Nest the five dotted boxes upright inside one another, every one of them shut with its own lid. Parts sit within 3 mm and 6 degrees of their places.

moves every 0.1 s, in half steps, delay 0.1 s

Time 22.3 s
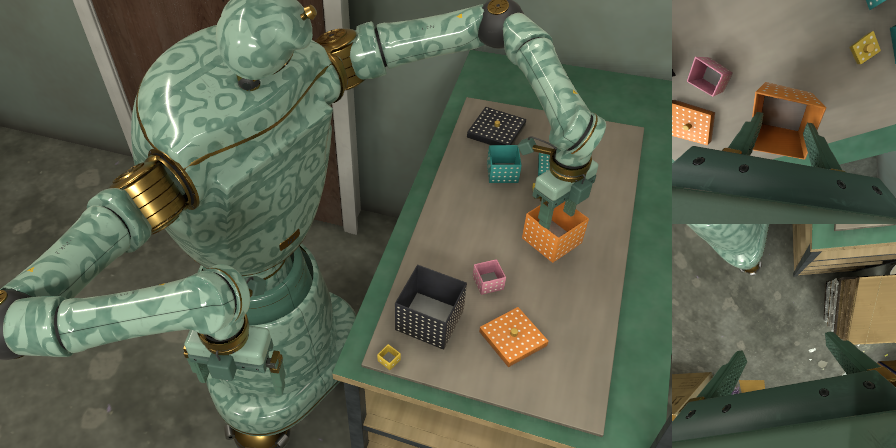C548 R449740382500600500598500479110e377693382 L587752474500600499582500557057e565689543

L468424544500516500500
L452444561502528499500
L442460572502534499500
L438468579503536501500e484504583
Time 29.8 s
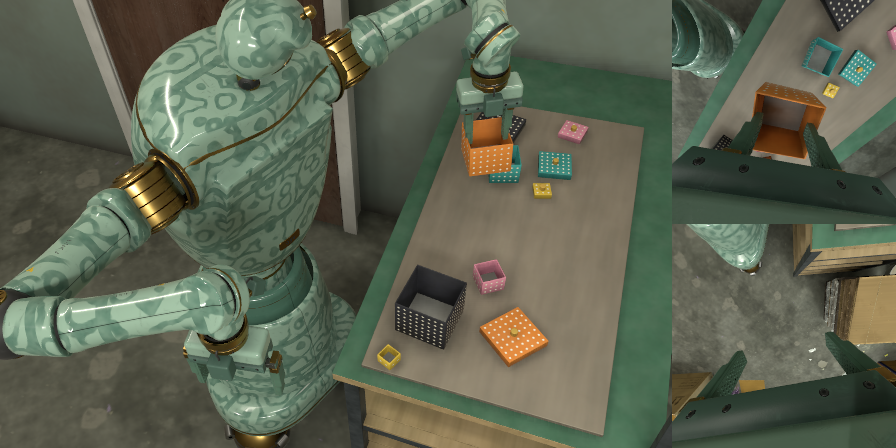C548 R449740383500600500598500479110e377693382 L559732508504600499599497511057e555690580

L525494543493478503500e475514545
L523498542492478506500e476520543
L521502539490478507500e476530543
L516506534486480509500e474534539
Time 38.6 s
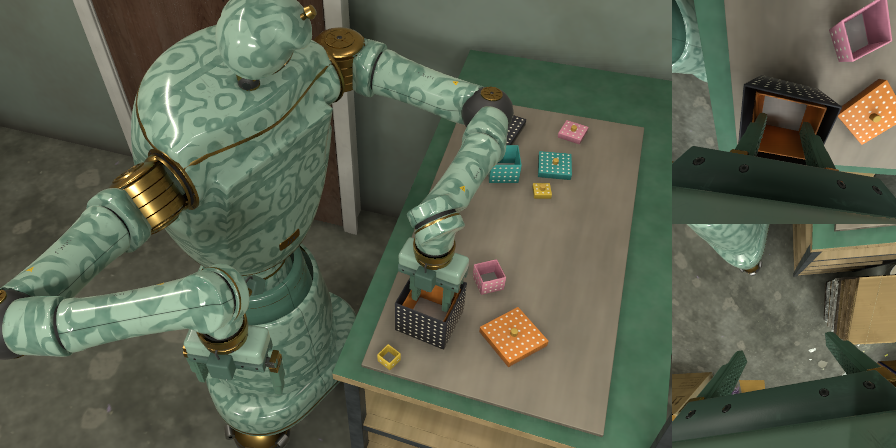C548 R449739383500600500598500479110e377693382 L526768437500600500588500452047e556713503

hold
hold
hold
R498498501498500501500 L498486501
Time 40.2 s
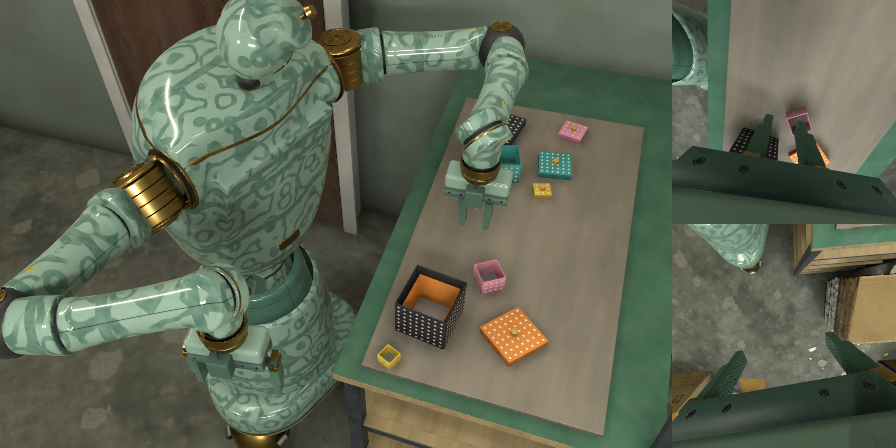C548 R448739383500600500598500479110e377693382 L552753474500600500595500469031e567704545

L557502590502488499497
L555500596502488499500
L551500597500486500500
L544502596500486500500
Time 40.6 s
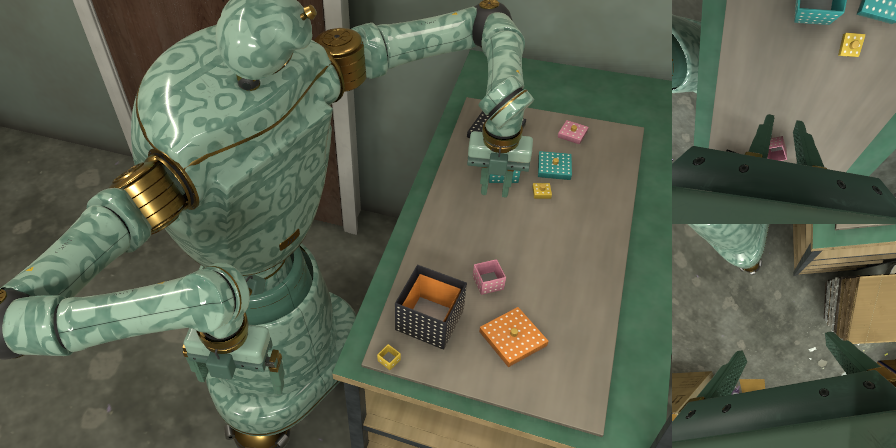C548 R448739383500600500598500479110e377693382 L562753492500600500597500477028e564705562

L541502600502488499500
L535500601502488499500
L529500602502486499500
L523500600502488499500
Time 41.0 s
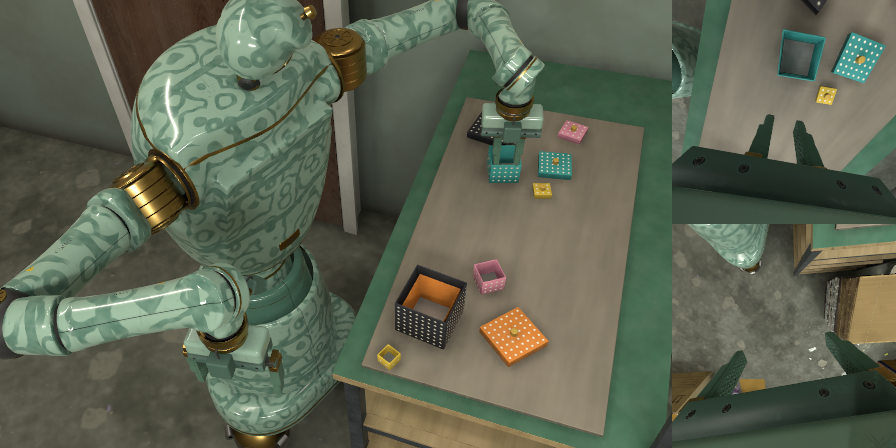C548 R448739383500600500598500479110e377693382 L571754517500600499599500488028e553707587

L517502592502490499500
L511514568502492499500
L507524543502494499500
L504526522
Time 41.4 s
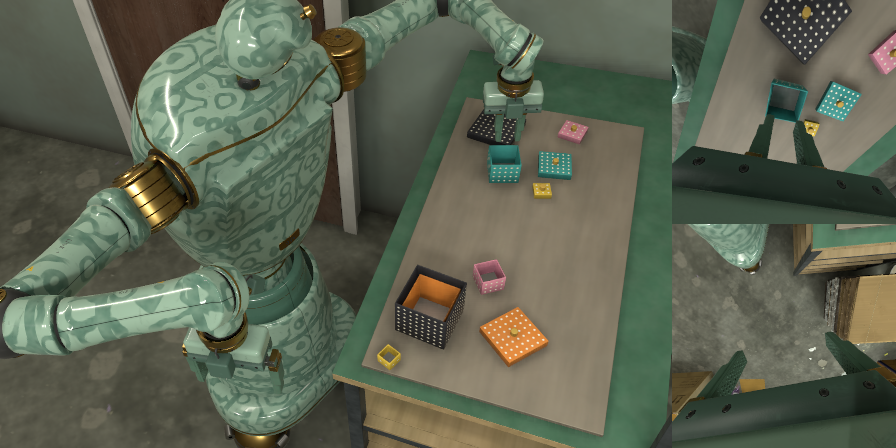C548 R448739383500600500598500479110e377693382 L574757532500600500600500494028e544707598

L502520508
hold
L500502500
hold
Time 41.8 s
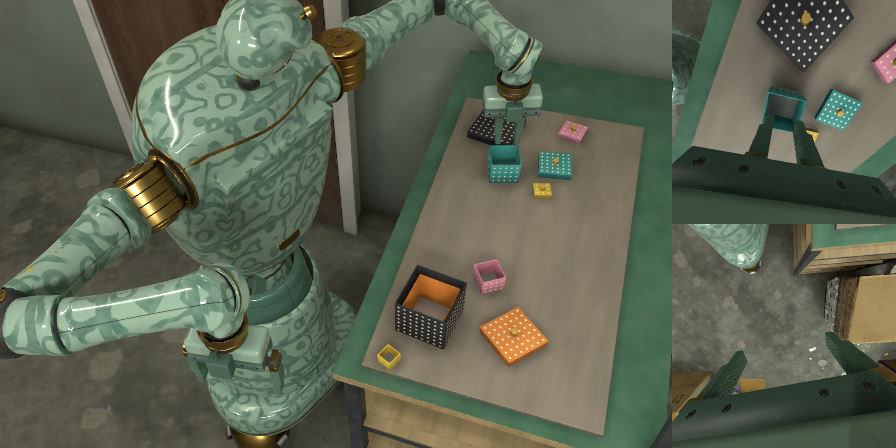C548 R448739383499600500598500479110e377693382 L574760533500600500600500495028e543707598

hold
hold
L499508498
L498520496500502500500
L498534496
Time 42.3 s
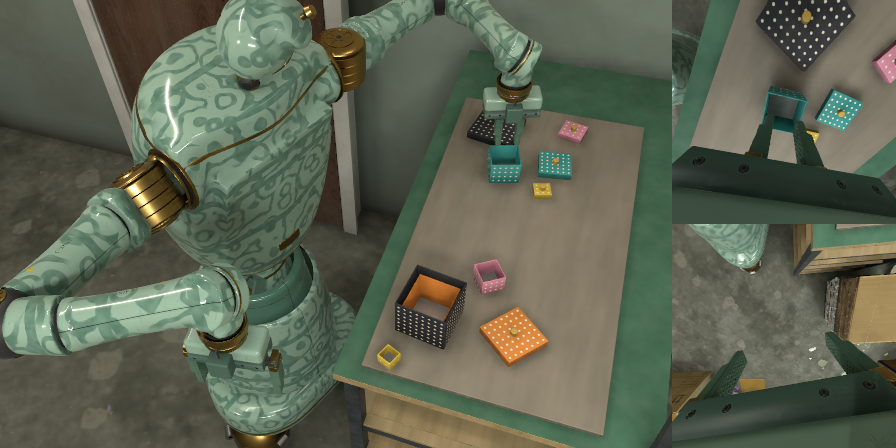C548 R448739383499600500598500479110e377693382 L574762532500600500600500494028e544707598

L496544497500502500500
L497542499
L500534500
L500522500
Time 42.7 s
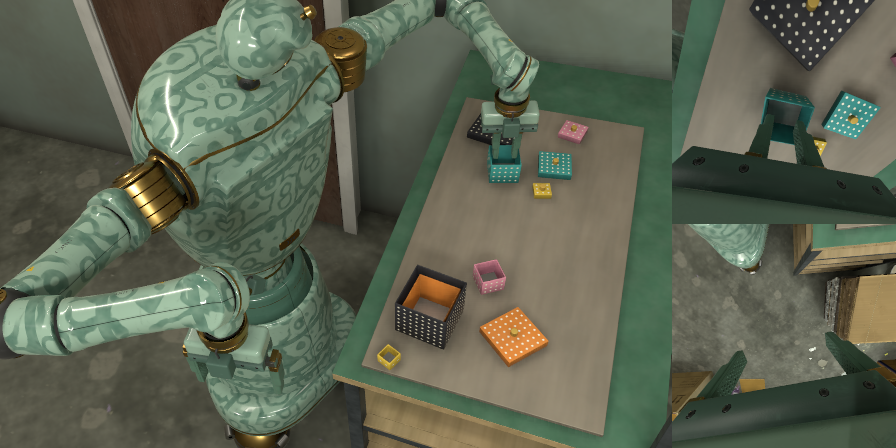C548 R448739383499600500598500479110e377693382 L574771532500600500600500493028e544708598

L500514500
hold
L498500501500500500515
hold
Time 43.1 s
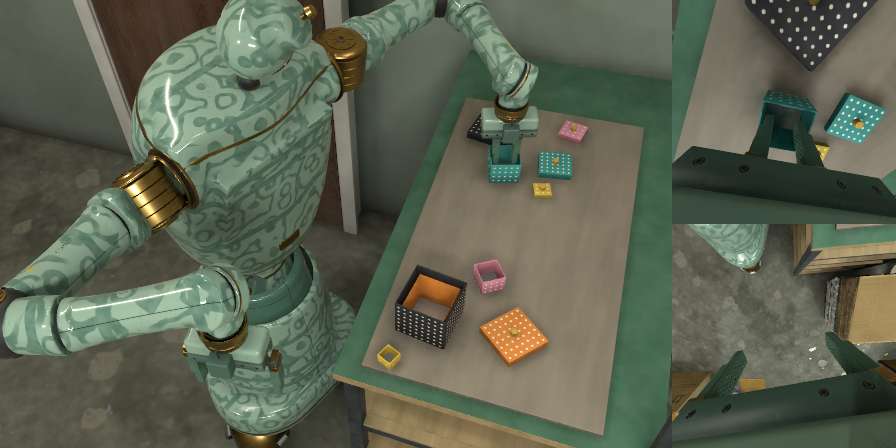C548 R448739383499600500598500479110e377693382 L574773532500600500600500493028e544708597

hold
hold
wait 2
R500500500 L500488500
R500502500 L499472498
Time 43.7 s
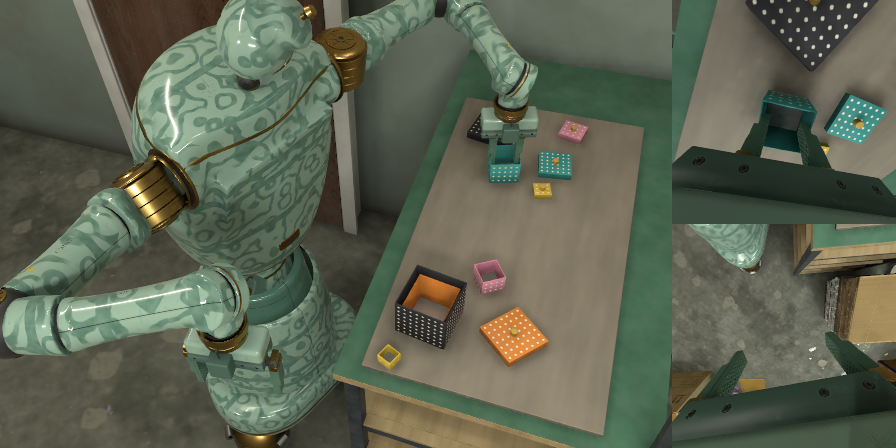C548 R449739383499600500598500479110e377693382 L574772532500600500600500493040e544708598

L498454486500502500500
L496442469500504500500
L488452439500506500500
L484468410500510500500
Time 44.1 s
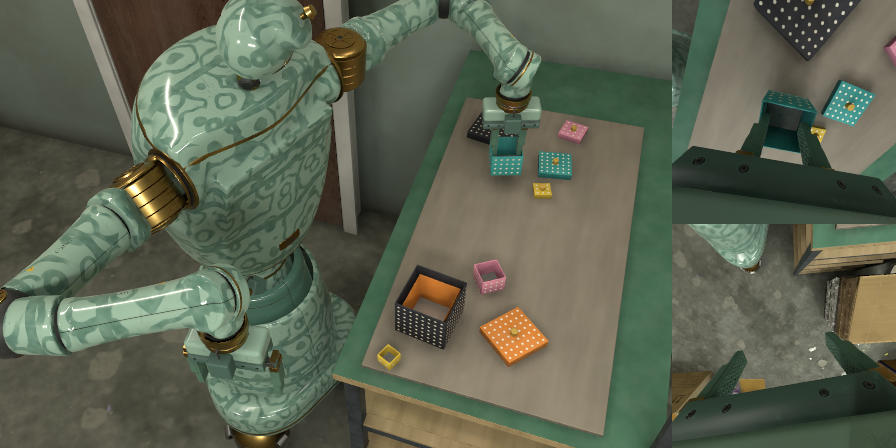C548 R448740383499600500598500479110e377693382 L573761525501600500600499490040e548708593

L478478399499512503500e557496420
L473478402498512501500e550490418
L465476404500512500500
L461478405500512500500
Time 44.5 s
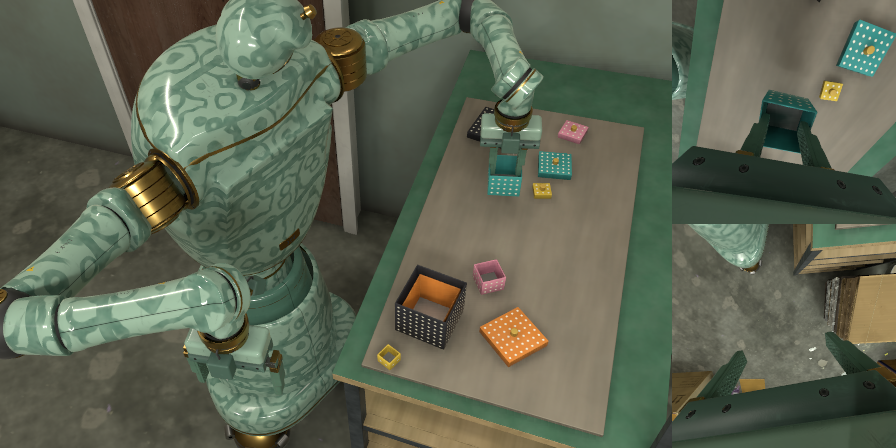C548 R449740383499600500598501479110e377693382 L568757505500600500598500482040e558707579

L458478407498512501500
L453480412498512501500
L447478412498512501500
L443478414498512501500
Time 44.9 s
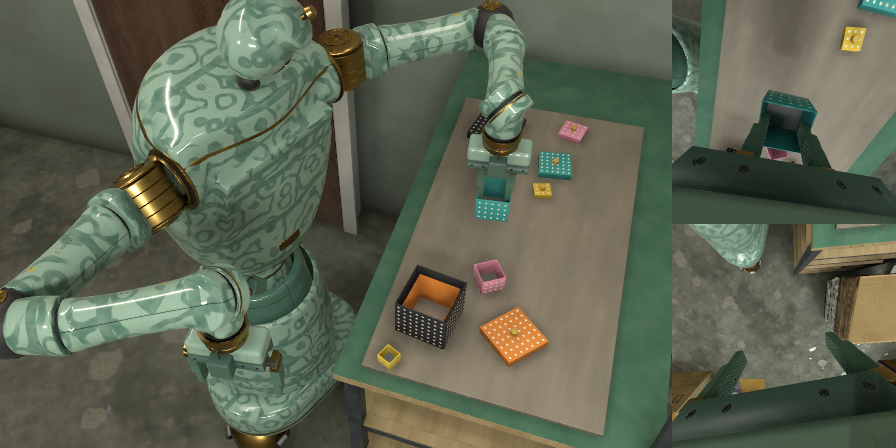C548 R449740383499600500598501479110e377693382 L557752483500600501596500472040e566703554

L442478417498512501500
L440480416498512501500
L440478418498512501500
L442478417498512501500
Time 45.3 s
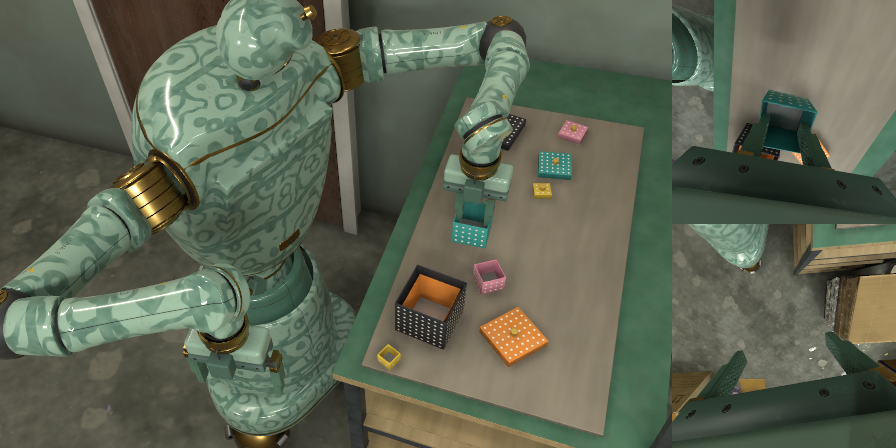C548 R449740383499600500598501479110e377693382 L545747464500600501593500464040e566699533

L442478417498512501500
L440478418498512501500
L445480422498510501500
L448484429498510501500
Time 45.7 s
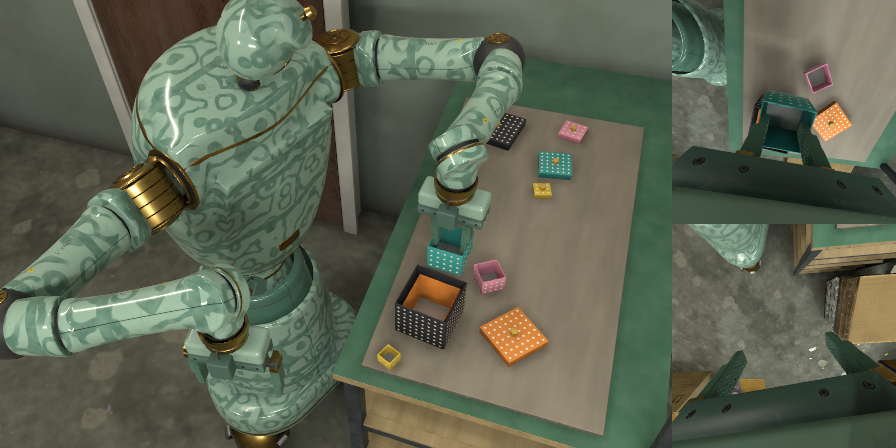C548 R449740383499600500598501479110e377693382 L532743446500600501590500456040e560694512

L461498446498508501500
L473514462498506501500e480516459
L486520480e491524477
L497516493
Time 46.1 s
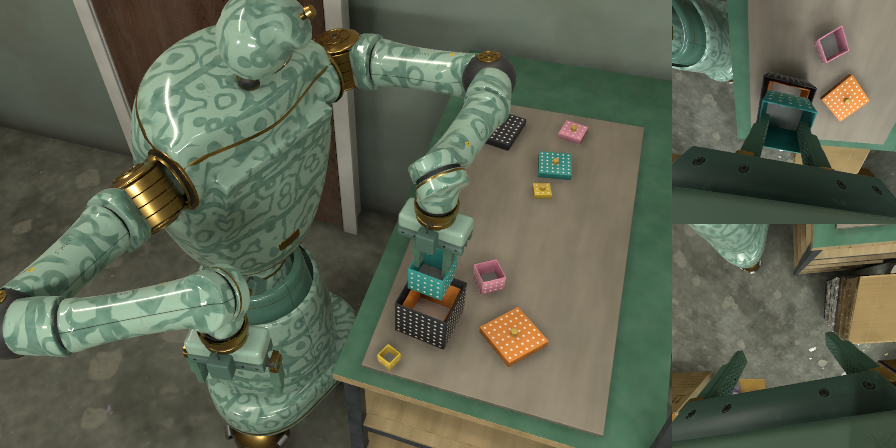C548 R449740382499600500598500479110e377693382 L526745436500600500588501452040e555696502

L500510500499500498500
hold
hold
hold
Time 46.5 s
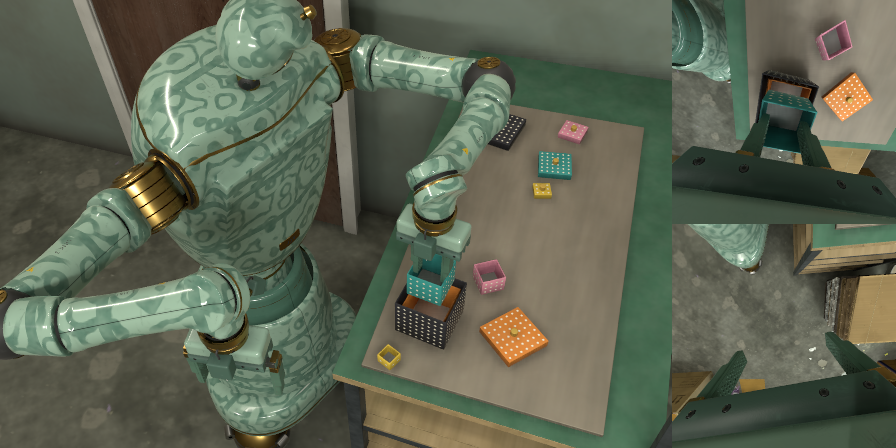C548 R448740383499600500598500479110e377693382 L526746436500600500588500452040e555697502

hold
L501508502
L502518504
L502534504
L502548504
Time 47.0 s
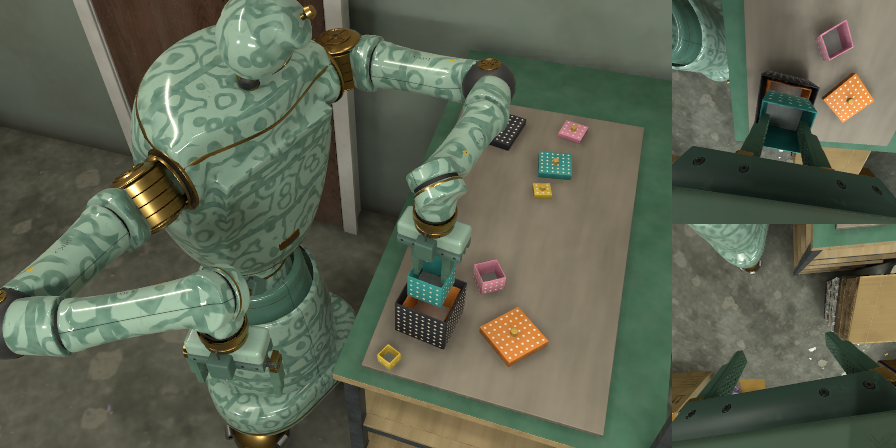C548 R449740383499600500598500479110e377693382 L526749437500600500588500452040e556700503

L499558503500498500500
L500558500
L500556500
L500552500
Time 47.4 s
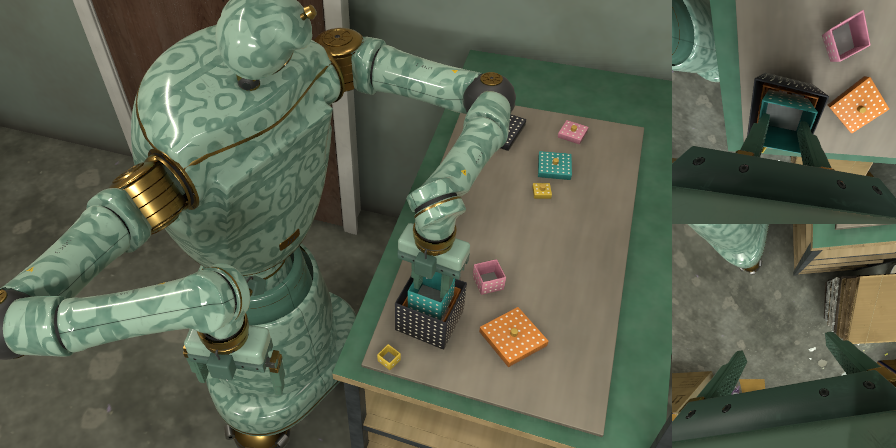C548 R449740383499600500598500479110e377693382 L526762437500600500588500452040e556709503

L499542503
L499530503
L500520500
L500514500
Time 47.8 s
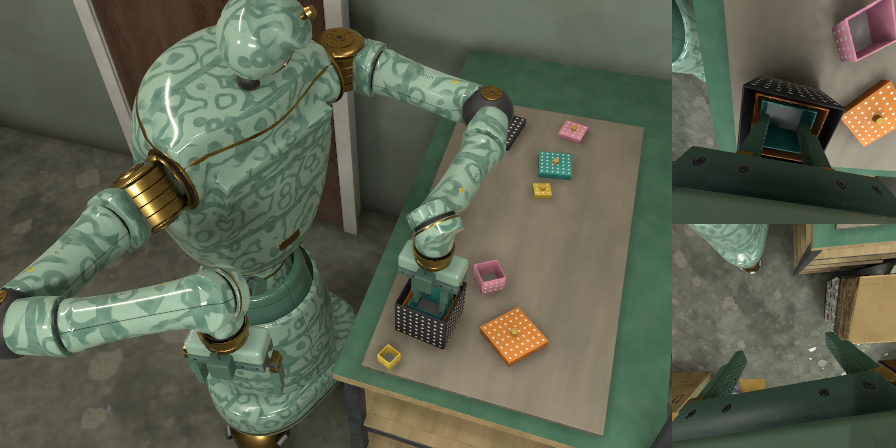C548 R449740383499600500598500479110e377693382 L526771437500600500588500452040e556714503

hold
hold
hold
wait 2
L498502501500500500490
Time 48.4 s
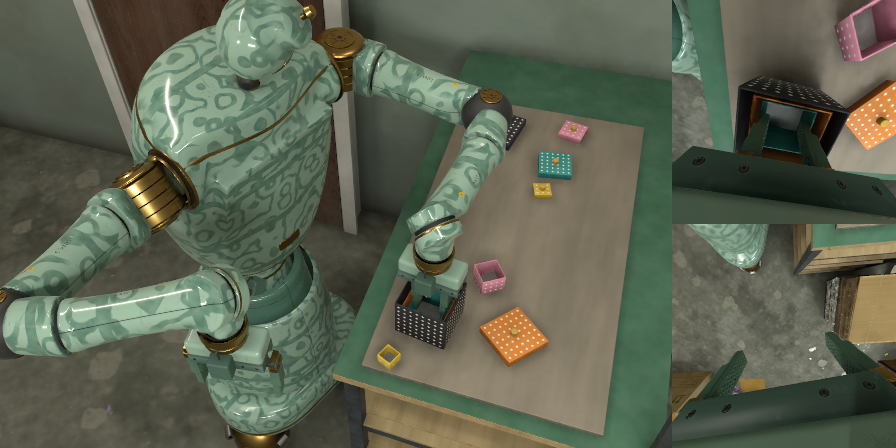C548 R448740383499600500598500479110e377693382 L526772437500600500588500452040e556714503

L498502501500500500490
hold
hold
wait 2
L501484502498500501503
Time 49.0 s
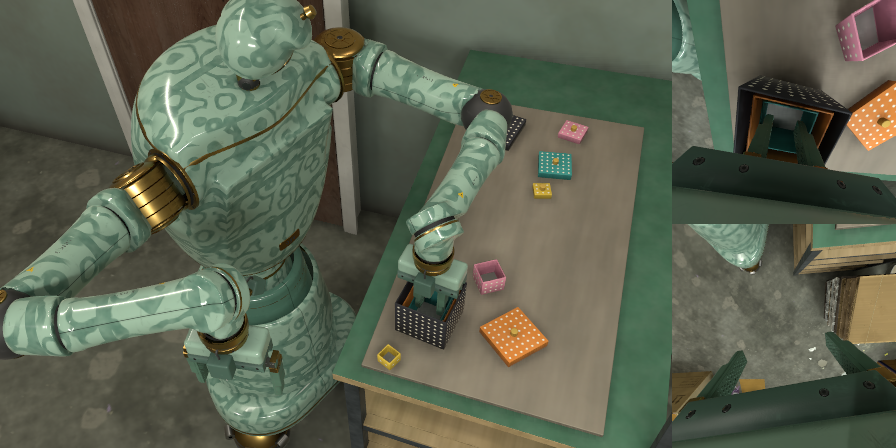C548 R449740383499600500598500479110e377693382 L526772437500600500588500452030e556715503

R499498503499500498500 L501466502
R499498503 L501440502
L502420504500498500493
L517430512502490499500
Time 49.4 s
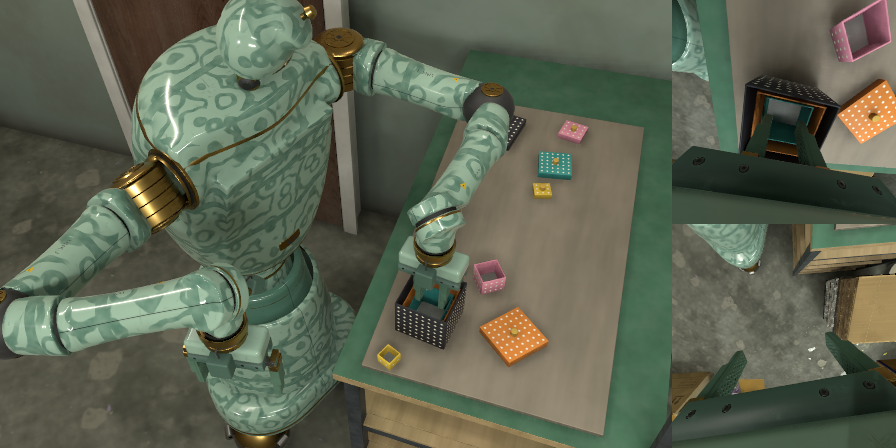C548 R449740383500600499598500479110e377693382 L526765437500600499588500452033e557710503

L532454520502478499492e512470525
L542480528500468500500
L549498532500464500494
L552508535501464502500
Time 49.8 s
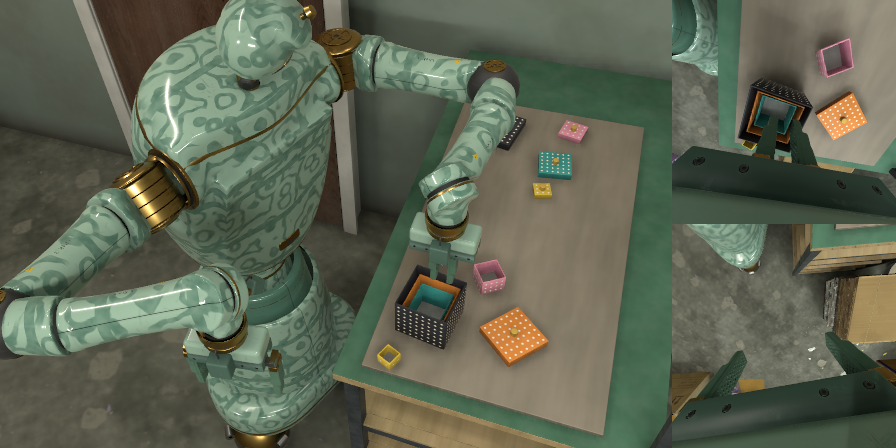C548 R449740383500600499598500479110e377693382 L534754442500600500595500470012e560702511

L554508534501462502500
L554508534500462500500
L554508534500462500500
L549508532500464500500
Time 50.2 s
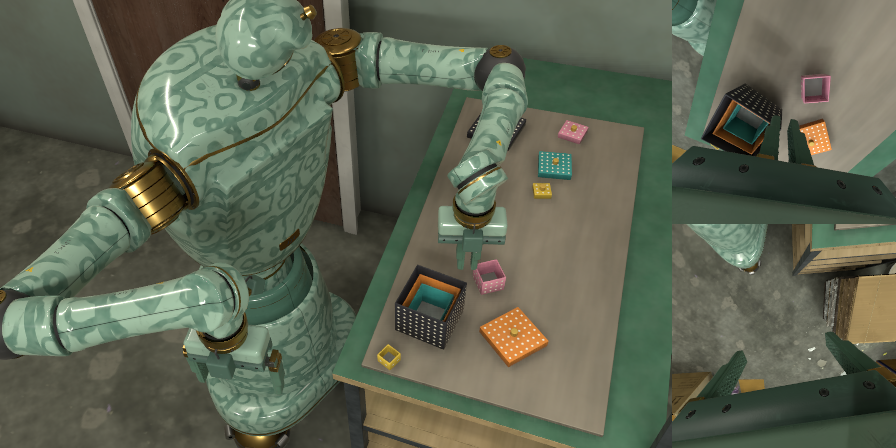C548 R449740383500600499598500479110e377693382 L546756449500600500600500498012e564702521

L545510529502466499500
L535518521502476499500
L525524515500484500500
L511524510500492500500
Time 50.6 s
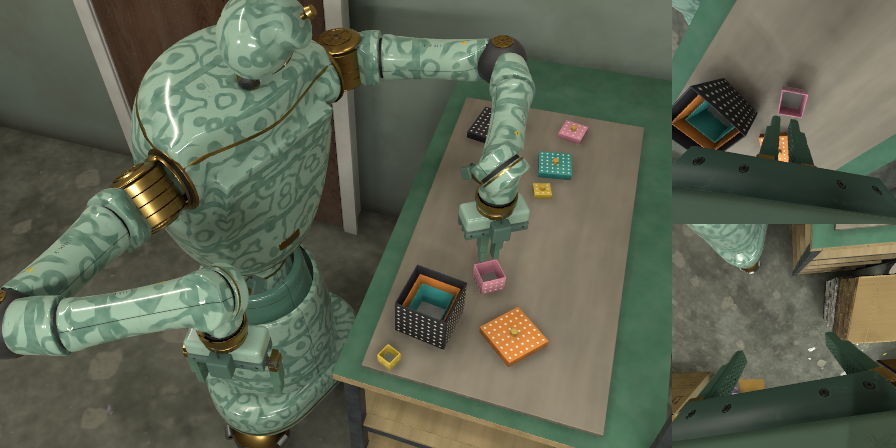C548 R449740383500600499598500479110e377693382 L555760455500600500598500520012e565703527

L504520505
L500512500
hold
hold
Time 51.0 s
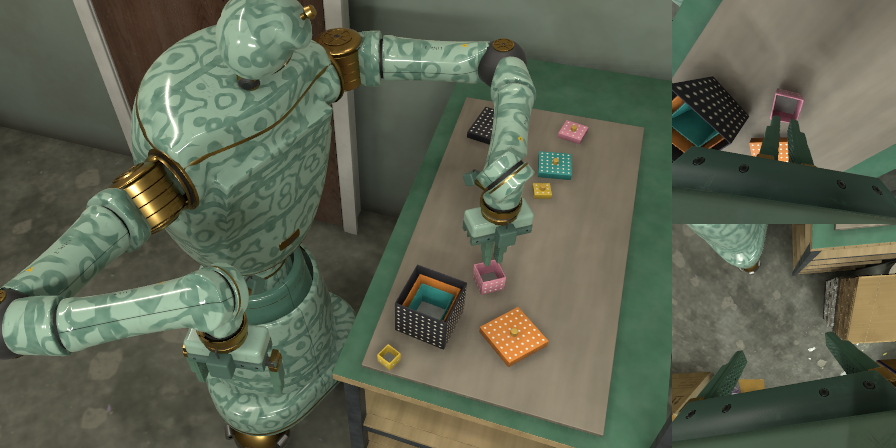C548 R449740383500600499598500479110e377693382 L556763455500600500597500522012e565705527

hold
hold
L500508504
L501520506
L502534508
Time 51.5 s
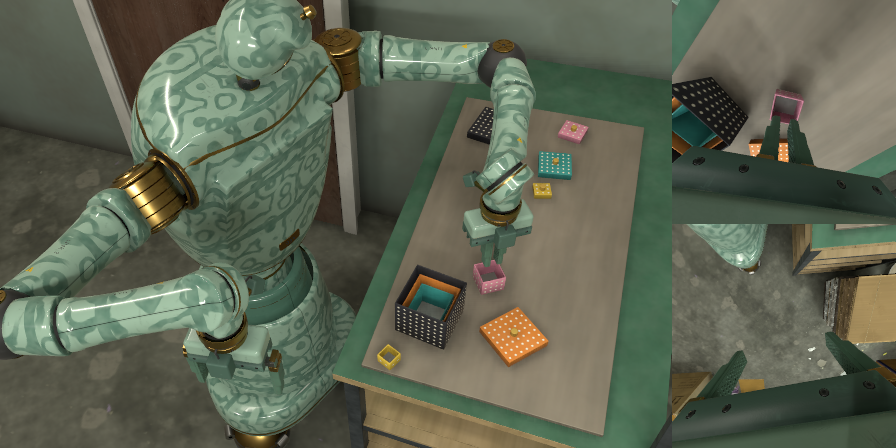C548 R449740383500600499598500479110e377693382 L556766456500600500598500522012e566706528

L502544508
L500542504
L499532503
L498522501
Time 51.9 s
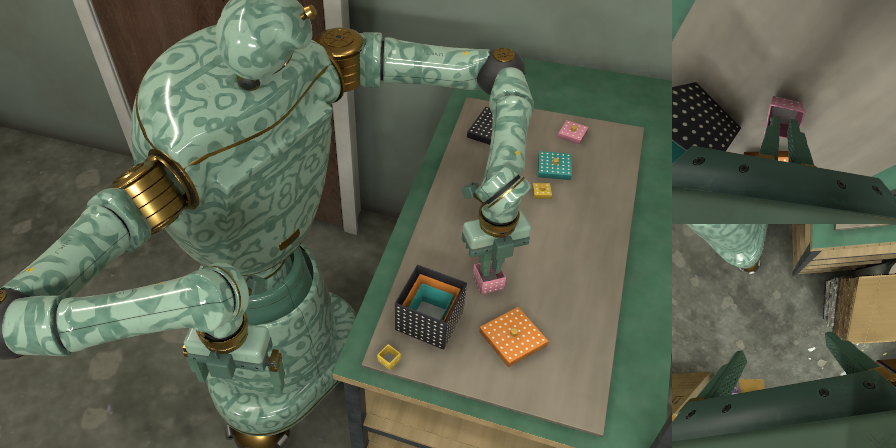C548 R449740383500600499598500479110e377693382 L556774457500600500598500522012e566710528

L500514500
L500508500
L498502501500500500515
L498498501
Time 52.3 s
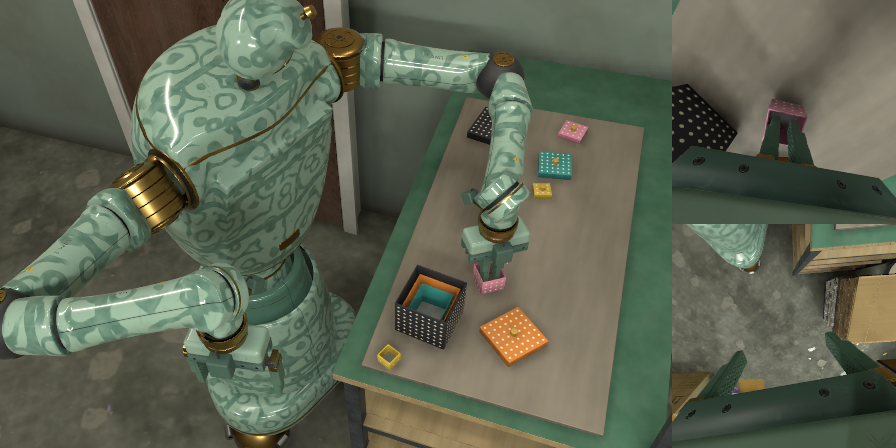C548 R449740383500600499598500479110e377693382 L556777457500600500598500522024e566713528

hold
hold
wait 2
L500486500
L500470500
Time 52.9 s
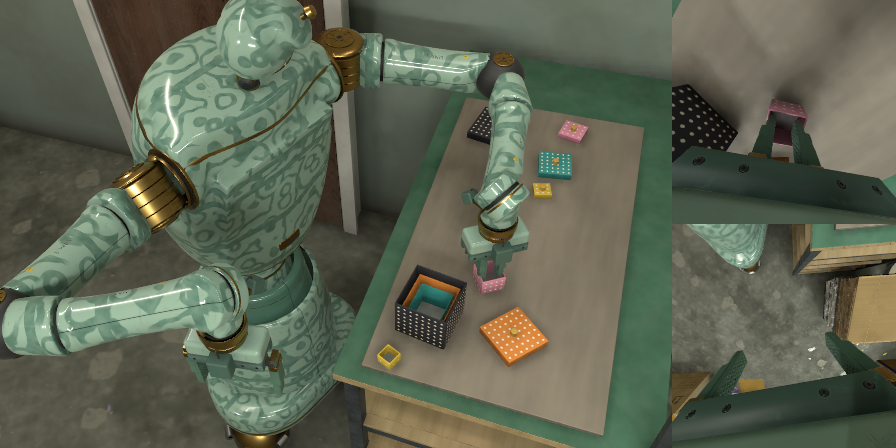C548 R449740383500600499598500479110e377693382 L556775457500600500598500522023e566712528

L499446503
L498422501500502500500
L492408497
L482412491500506500500
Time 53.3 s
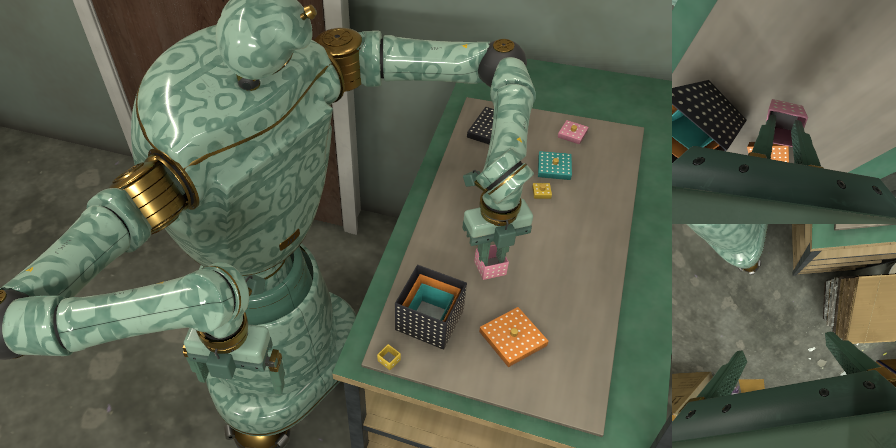C548 R449740383500600499598500479110e377693382 L556760457500600500598500521023e566703528

L472432483500518500500
L462460476500530500500
L452476470500536500500
L446480466500538500500
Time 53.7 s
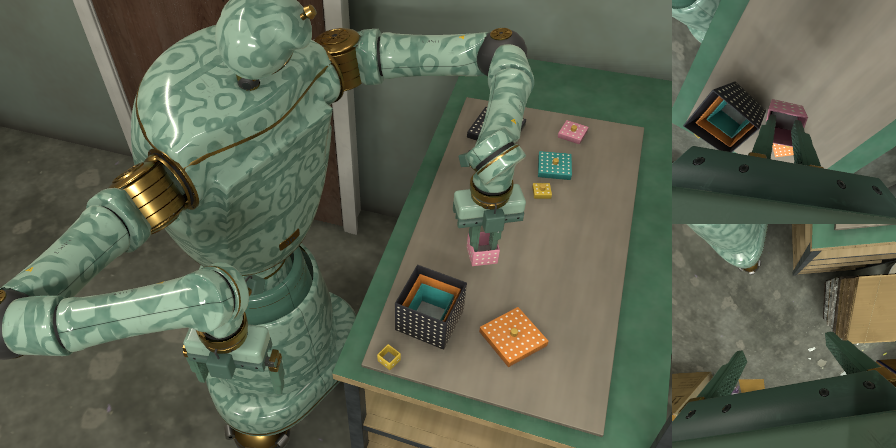C548 R449740383500600499598500479110e377693382 L548749451500600500600500502023e564697522

L446482466500536500500
L448482465500536500500
L449482467500536500500
L447482468500536500500
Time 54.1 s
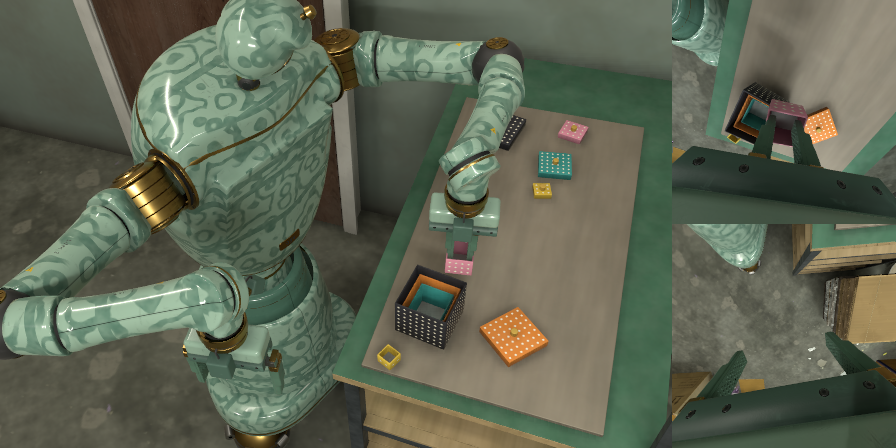C548 R449740383500600499598500479110e377693382 L536746444500600500596500474023e560695512

L453488472500534500500
L462498476500530500500e485516465
L471516481498520501500e490524474
L481528487497510499500e494524483
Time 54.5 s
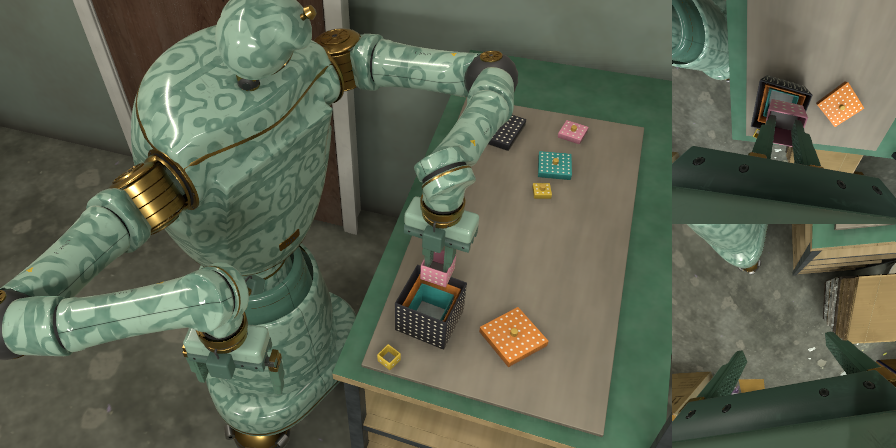C548 R449740383500600499598500479110e377693382 L528746438500600500589500454023e556698504

L488526494
L496520500
L500510500
hold
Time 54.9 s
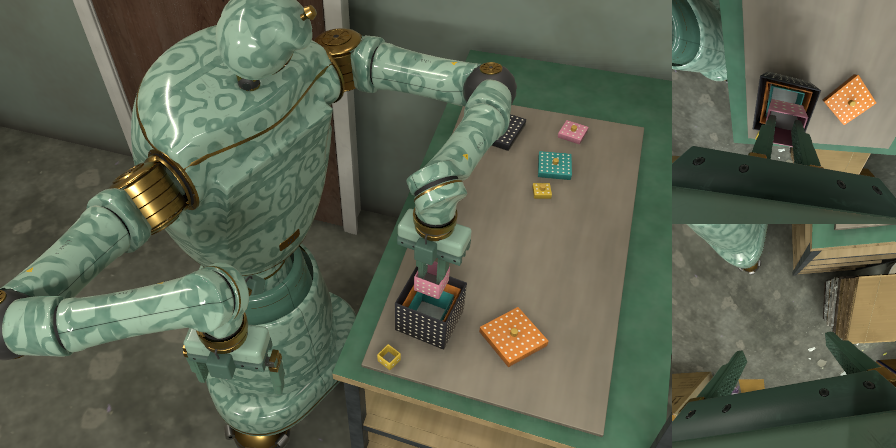C548 R449740383500600499598500479110e377693382 L526750437500600500588500452023e556701503

hold
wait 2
L498508501
L498518501
L500534500
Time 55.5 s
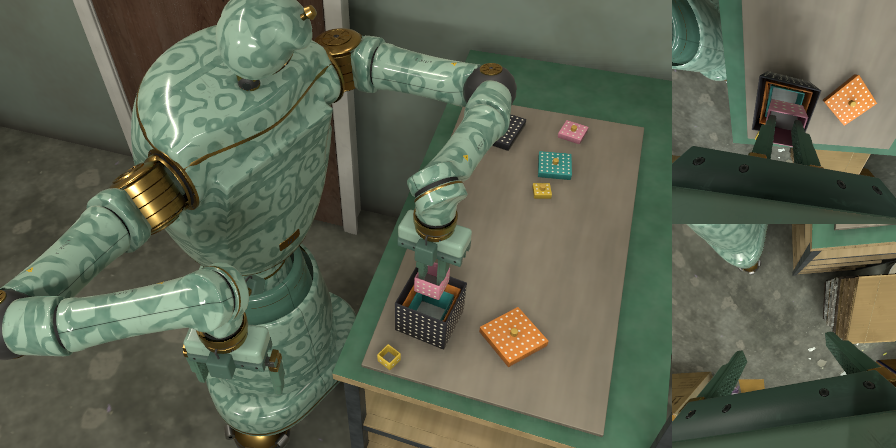C548 R448740383500600499598500479110e377693382 L526752437500600500588500452023e556702503

L500548500
L500556500
L498558501
L498554501
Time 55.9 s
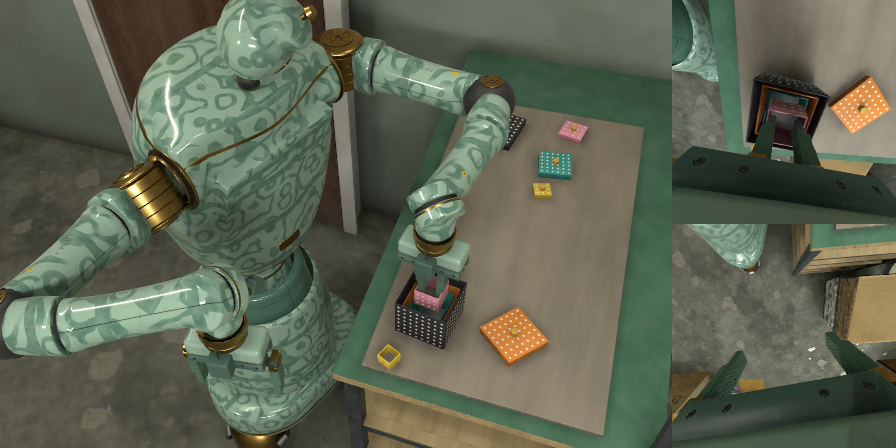C548 R449740383500600499598500479110e377693382 L526763437500600500588500452023e556710503

L499550503
L501540502
L500528500
L500520500
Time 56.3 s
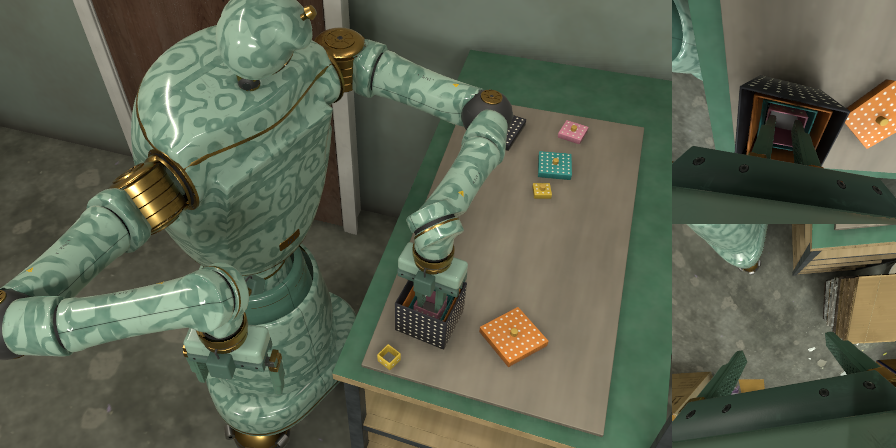C548 R449740383500600499598500479110e377693382 L526773437500600500588500452023e556717503

L498514501
hold
hold
hold
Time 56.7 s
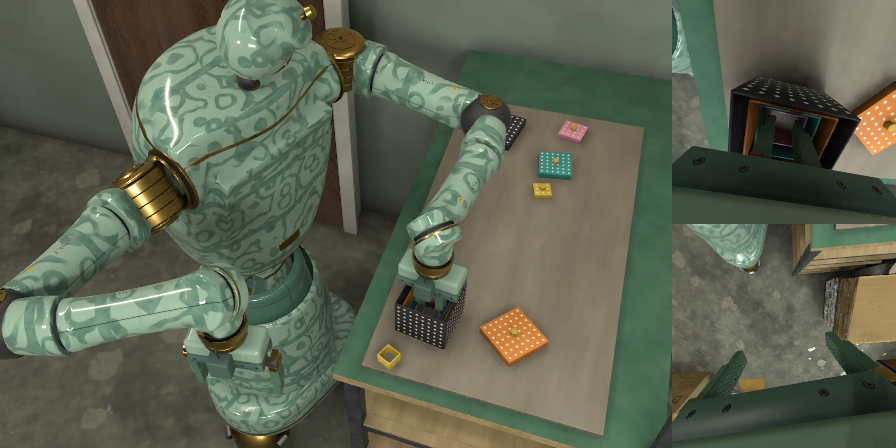C548 R449740383500600499598500479110e377693382 L526775437500600500588499452023e556718503

hold
hold
L500500500501500502490
L500500500501500502490
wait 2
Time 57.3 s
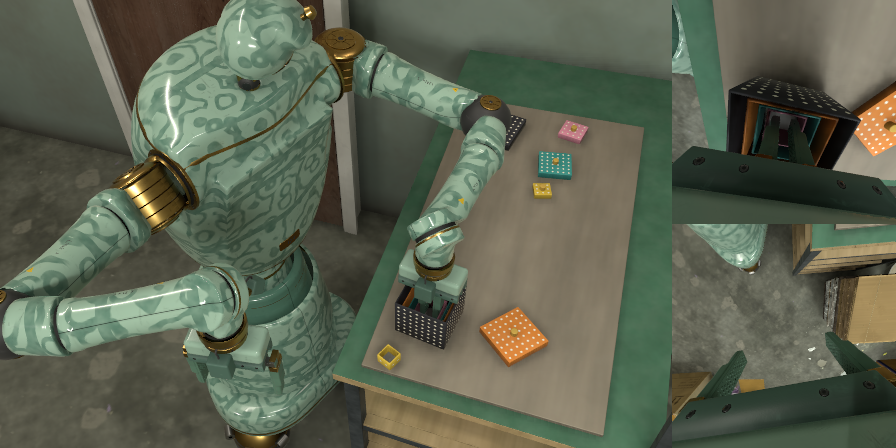C548 R449740383500600499598500479110e377693382 L526775437500600500588500452013e556718503

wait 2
L498486501
L499470503
R500498500502500499500 L501444502
L497424499500500500497
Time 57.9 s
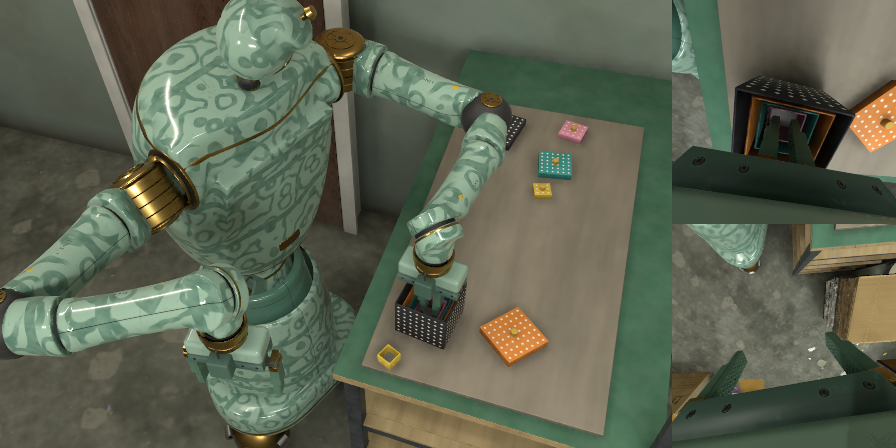C548 R449740383500600500598500479110e377693382 L526771437500600500588500452013e556713503

L484418485500506500500
R498500501 L470426470500512500489e476456463
L449460449500518500500e458484440
L434496432500524500500
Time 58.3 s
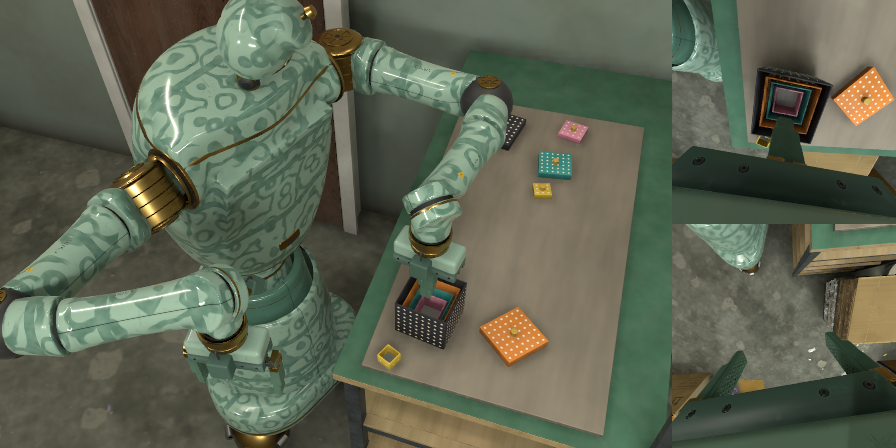C548 R449739383500600500598500479110e377693382 L522754432500600500585500447000e551704495

L430516429500528500500
L438524436500526500500
L457534456499516498500
L474544475497508499500
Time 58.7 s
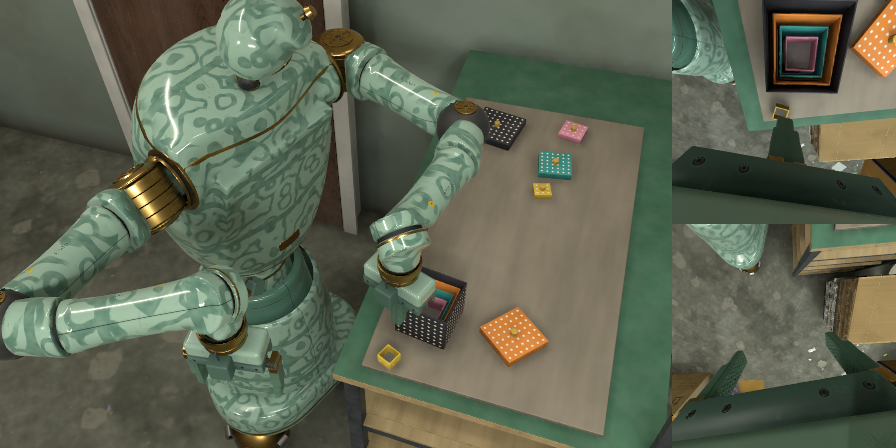C548 R449740382500600500598500479110e377693382 L508758417500600501573501432000e538709482

L490538489
L496524497
L498512501
hold
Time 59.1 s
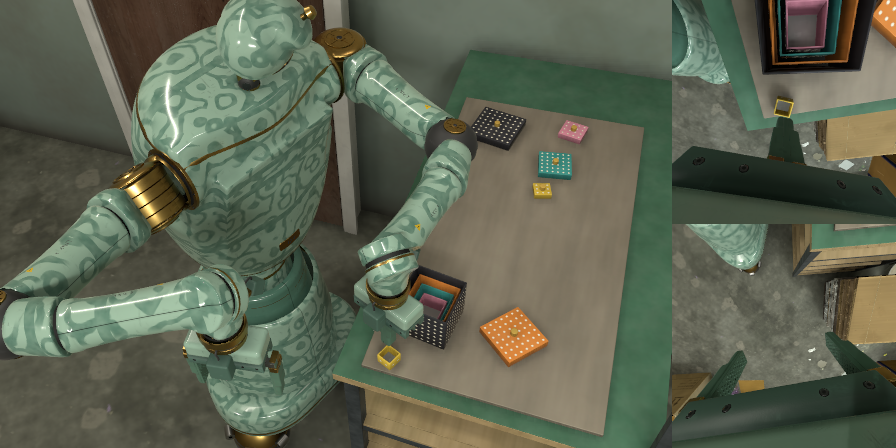C548 R449740383500600500598500479110e377693382 L506765415500600500572500430000e537713481

hold
hold
hold
L501504502
L502514504
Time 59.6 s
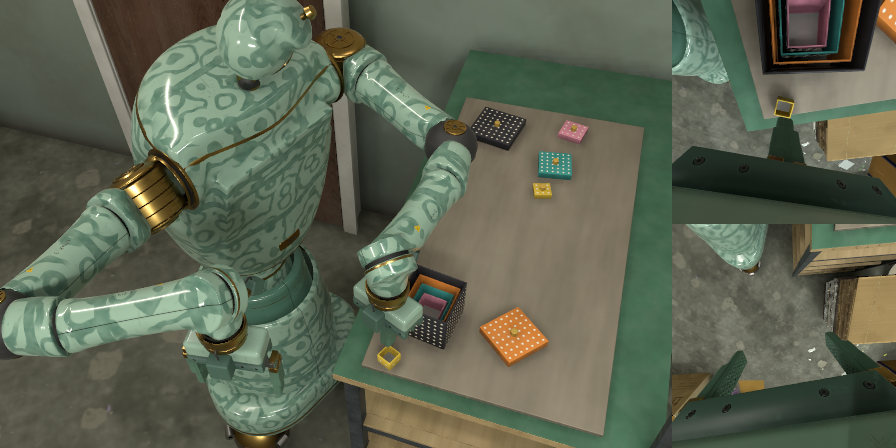C548 R449740382501600500598500479110e377693382 L506766415500600500572500430000e537713481

L502528504
L500538504500502500500
L502540504
L501538502
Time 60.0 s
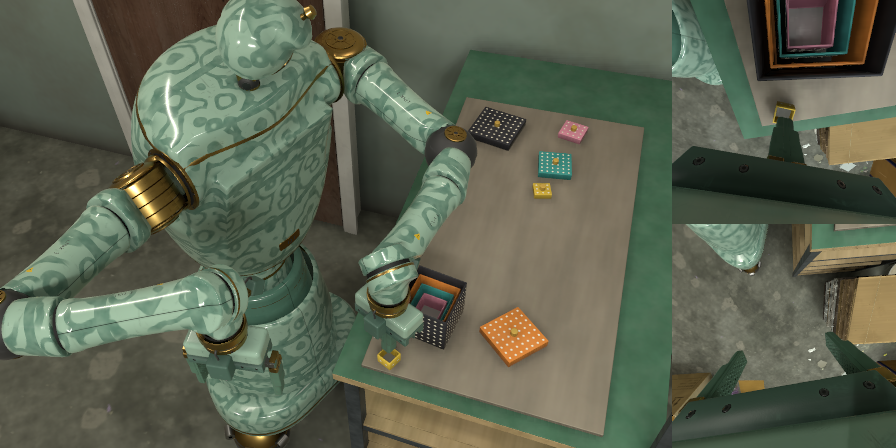C548 R449740382501600500598500479110e377694382 L506773416500600500571500430000e537718482

L500530500
L498522501
L499516503
L499510503
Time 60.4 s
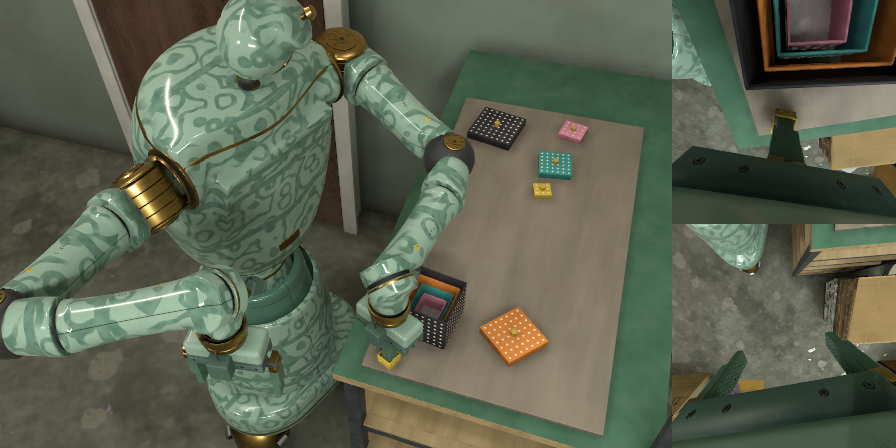C548 R449740382501600500598500479110e377693382 L507779416500600500571500430000e537722482

L498504501
L500500500500500500510
hold
hold
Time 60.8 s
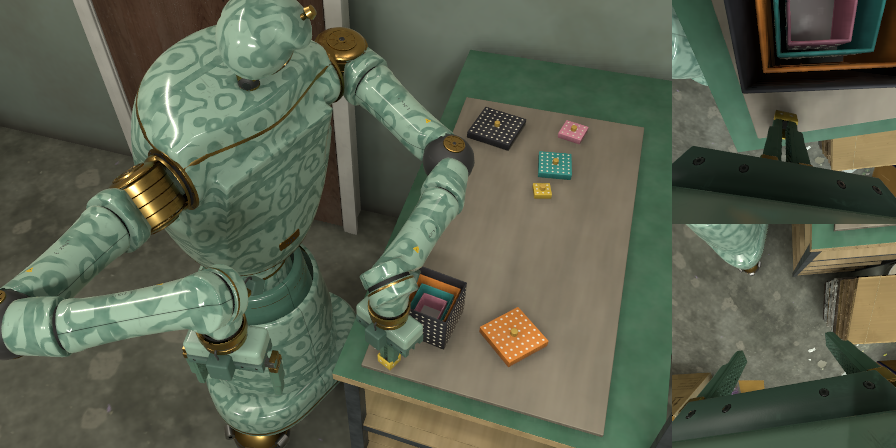C548 R449740382501600500598500479110e377693382 L507780416500600500571500430006e536722482

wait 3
L498486501
L498468501
L498444501
L501420502
